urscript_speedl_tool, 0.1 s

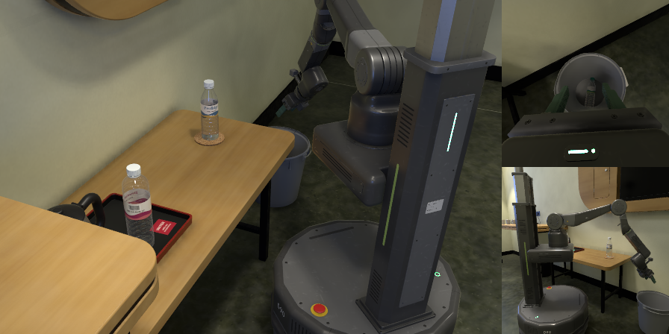R 153 973 1971, -41 78 47, 74 -1 67, 64. Camera 1408, 1 53 85, 100 -2 0

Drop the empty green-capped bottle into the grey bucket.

speedl(in_tool([0.000, -0.001, -0.017, 0.00, 0.00, 0.00]), a=5)
rq_move(107)
